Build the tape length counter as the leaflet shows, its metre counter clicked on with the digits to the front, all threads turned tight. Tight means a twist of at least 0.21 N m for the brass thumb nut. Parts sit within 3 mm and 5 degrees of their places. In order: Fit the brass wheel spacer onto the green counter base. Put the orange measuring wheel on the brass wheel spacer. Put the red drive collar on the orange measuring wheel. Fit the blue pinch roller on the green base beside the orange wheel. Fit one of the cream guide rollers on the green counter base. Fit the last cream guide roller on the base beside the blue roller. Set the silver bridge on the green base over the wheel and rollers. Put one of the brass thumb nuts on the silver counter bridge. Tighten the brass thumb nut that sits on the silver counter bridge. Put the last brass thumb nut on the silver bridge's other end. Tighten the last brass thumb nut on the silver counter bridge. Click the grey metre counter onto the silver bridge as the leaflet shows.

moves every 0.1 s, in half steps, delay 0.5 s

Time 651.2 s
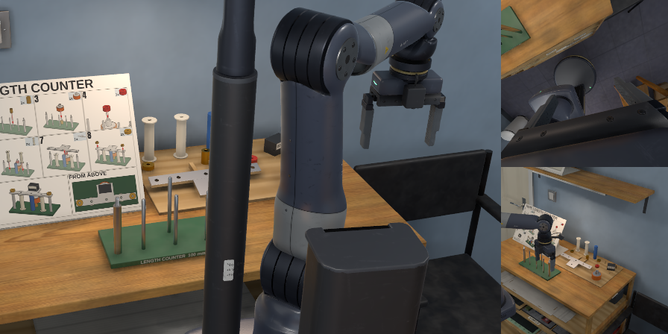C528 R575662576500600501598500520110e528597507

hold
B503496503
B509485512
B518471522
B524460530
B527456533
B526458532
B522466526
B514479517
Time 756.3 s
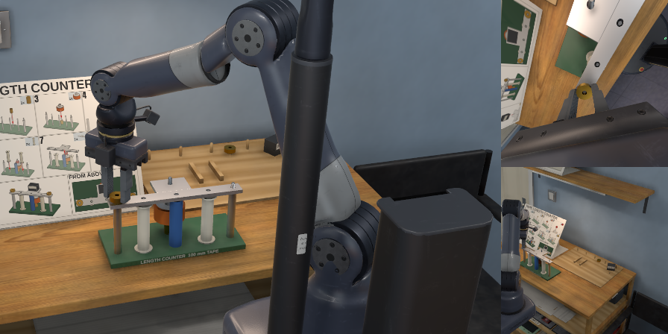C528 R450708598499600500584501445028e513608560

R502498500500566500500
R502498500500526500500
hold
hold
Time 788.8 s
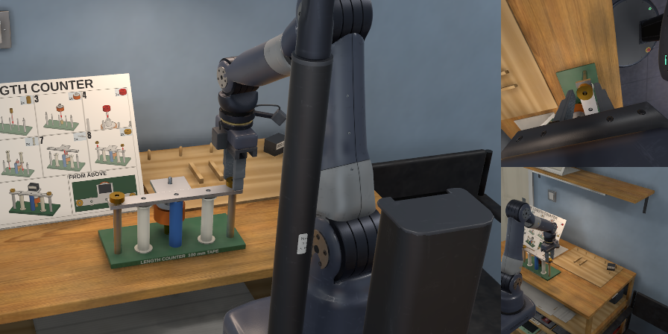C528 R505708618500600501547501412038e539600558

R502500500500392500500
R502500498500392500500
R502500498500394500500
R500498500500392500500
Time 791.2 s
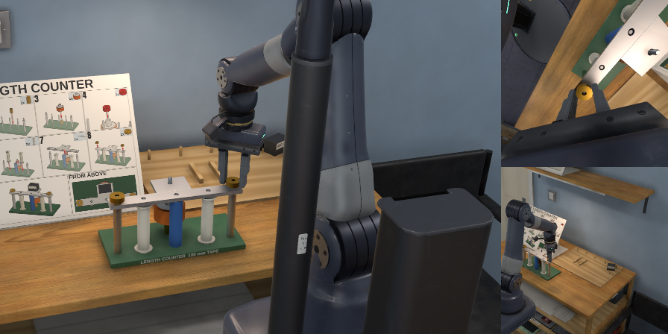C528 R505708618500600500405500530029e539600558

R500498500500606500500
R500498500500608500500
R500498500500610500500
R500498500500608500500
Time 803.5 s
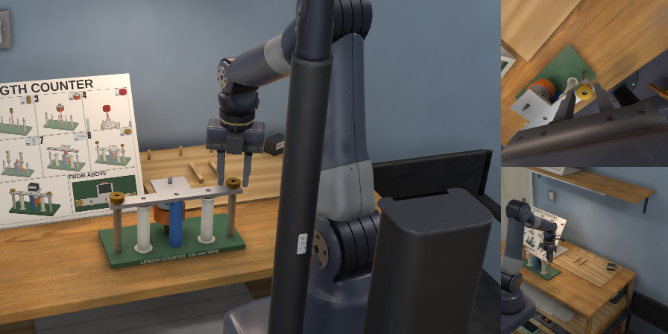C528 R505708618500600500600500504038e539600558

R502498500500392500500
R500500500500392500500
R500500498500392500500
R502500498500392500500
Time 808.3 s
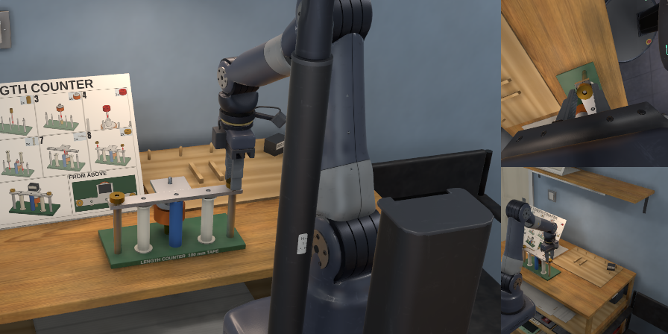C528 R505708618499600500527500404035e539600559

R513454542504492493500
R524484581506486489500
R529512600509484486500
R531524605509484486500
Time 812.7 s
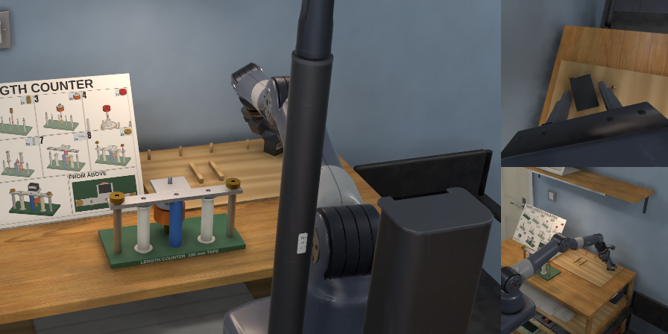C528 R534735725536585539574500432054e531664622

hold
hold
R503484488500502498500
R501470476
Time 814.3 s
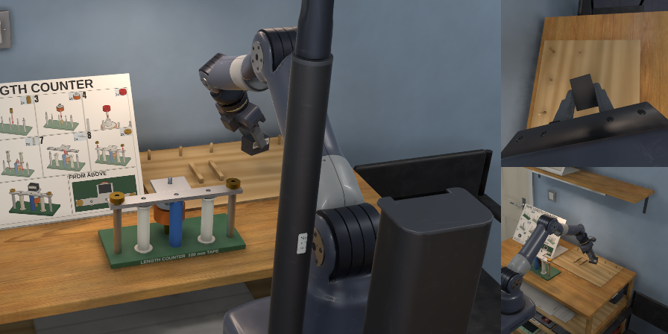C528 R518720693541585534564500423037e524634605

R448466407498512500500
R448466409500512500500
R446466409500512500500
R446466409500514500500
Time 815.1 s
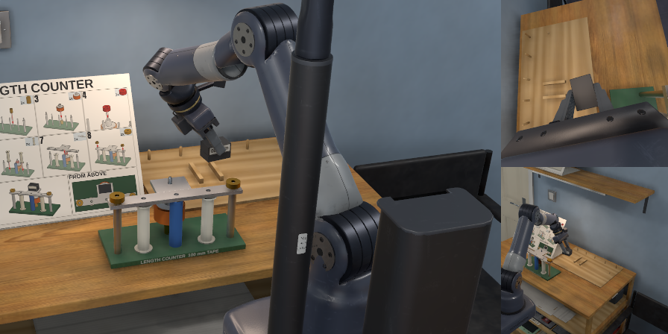C528 R494706654547584526549500413037e515618582

R459492426500512502500
R471512447500510502500
R486514470
R498506491500502500500
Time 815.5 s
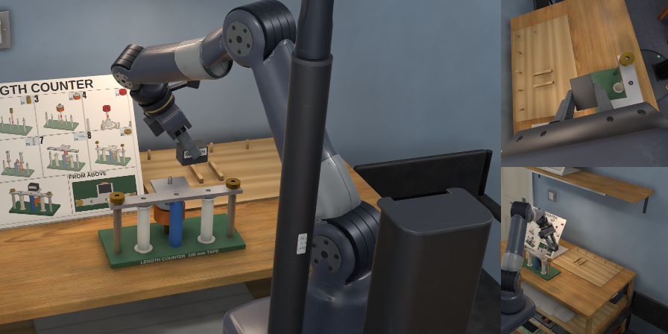C528 R483699634549584522541500409037e512614572

R502500498
hold
hold
hold
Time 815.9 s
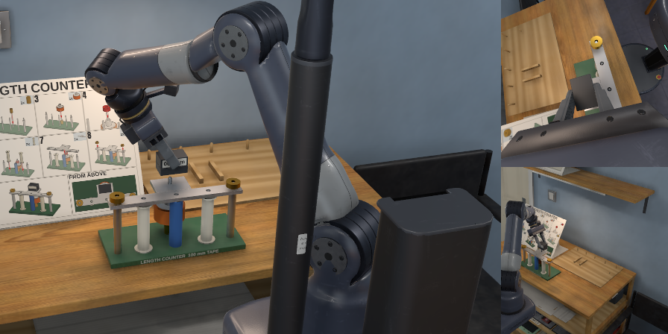C528 R474698620550585518534500406037e508613566

R504498501
hold
R504498501
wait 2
R502504498500500498500
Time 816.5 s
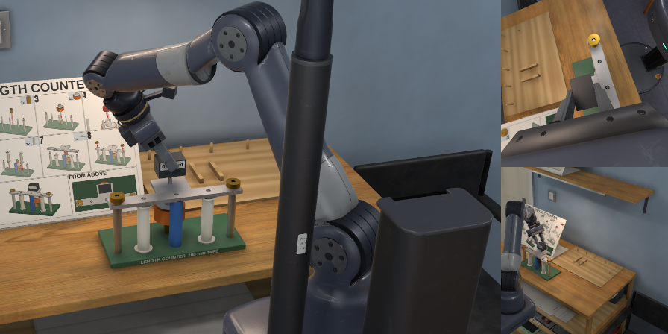C528 R474698620550585518533500406037e508613566

R505510497
R505516497
R502518498
R502518500
R504518501
R504512501
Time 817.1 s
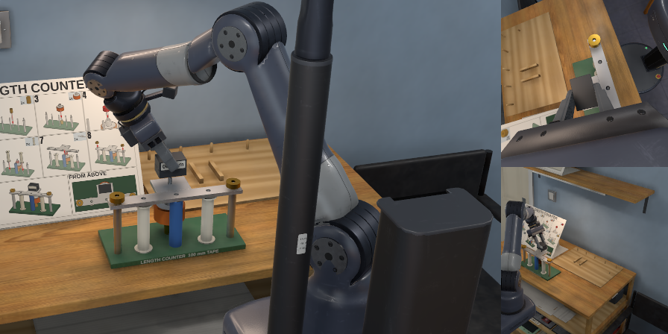C528 R474699620551584518533500406037e508613566

R506510499
R506514499
R508518502
R510524502
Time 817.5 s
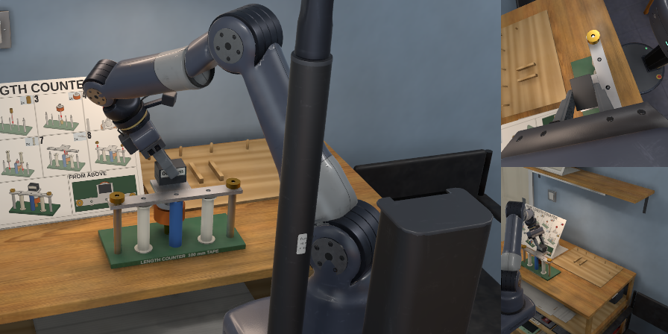C528 R474703619551584518533500406037e506615567

R512528503500500500500
hold
hold
R508516502
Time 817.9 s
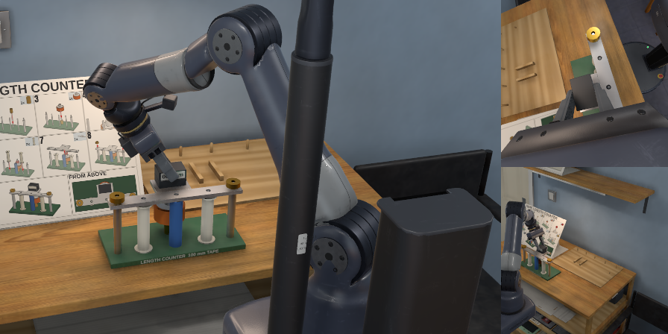C528 R474704619551584518533501406037e506615567

R506506501
R506500501
R504494501
R504492501
hold
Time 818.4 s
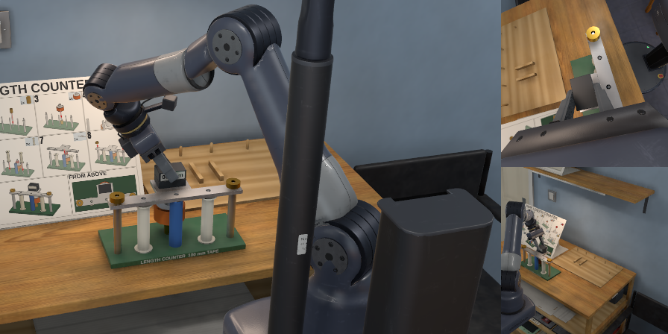C528 R474704619550584518533501406037e506615567

hold
R504492501500500498517
hold
R504496499
hold
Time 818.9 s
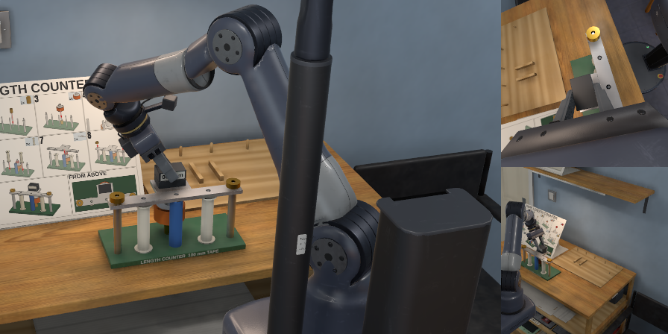C528 R474704619550584518533501406037e506615567

R502488498
R502468500
R505450497500500500536
R512442490
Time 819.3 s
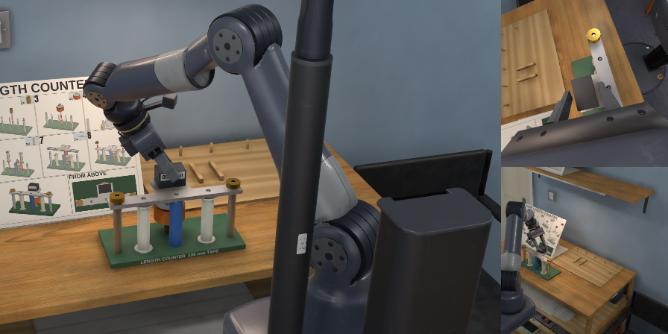C528 R474703620551584518533500406054e506615567

R523440478
R536444465
R541454462
R533464468
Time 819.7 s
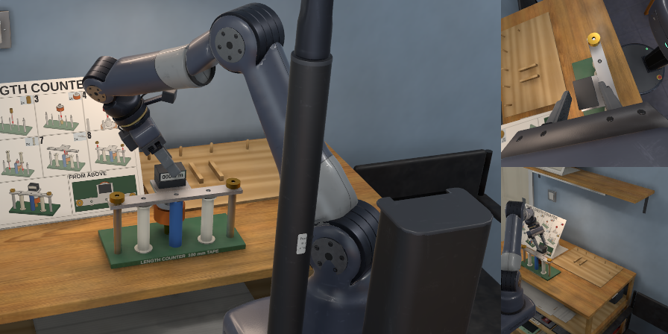C528 R474699620551584518533500406055e507614566

R521478480
R510490492
hold
hold
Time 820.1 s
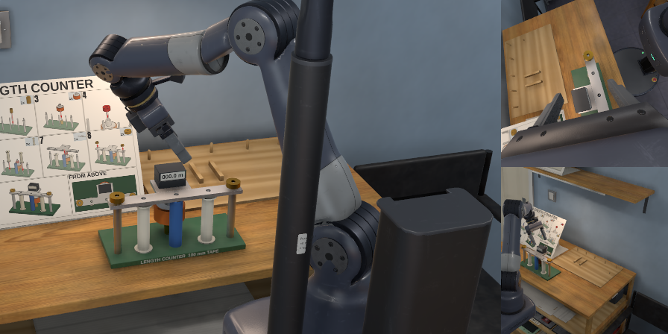C528 R480687614551584518533500406090e514608561

hold
hold
hold
hold
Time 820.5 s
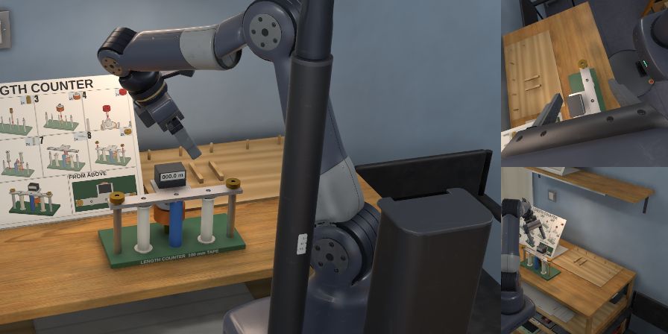C528 R483683611551584518533500406090e520605557

hold
hold
hold
hold
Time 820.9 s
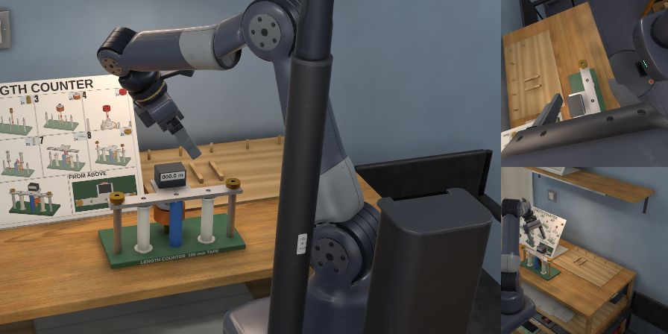C528 R483683611551584518533500406090e519605557

hold
hold
hold
hold
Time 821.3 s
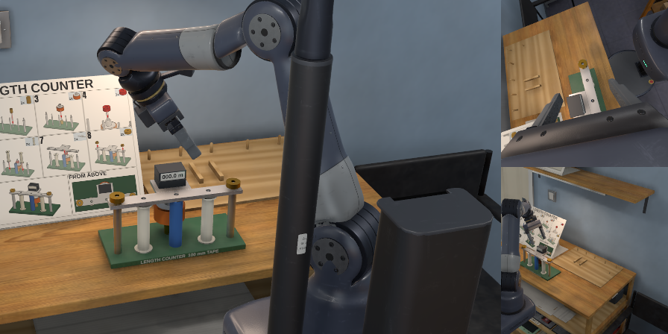C528 R483683611551584518533500406090e519605557

done
